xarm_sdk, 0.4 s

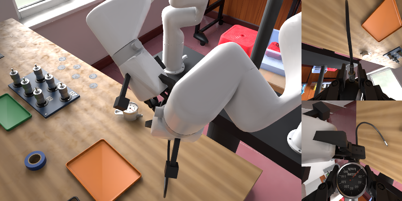R 535 63 272, -11 72 -69, 3 -69 -72, 58. L 561 99 237, -30 -40 -87, 64 -76 12, 27. Camera 881 355 730, -51 -52 -69, -71 70 0
right.set_servo_cartesian([535.3, 63.3, 271.9, -133.7, 2.9, 5.7])
right.set_gripper_position(559)
left.set_servo_cartesian([561.2, 98.8, 237.3, 171.8, 28.6, 36.4])
left.set_gripper_position(256)

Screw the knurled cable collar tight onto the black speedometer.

right.set_servo_cartesian([535.1, 63.3, 272.3, -133.6, 3.0, 5.7])
right.set_gripper_position(469)
left.set_servo_cartesian([560.6, 98.3, 237.4, 171.8, 28.7, 36.3])
left.set_gripper_position(0)
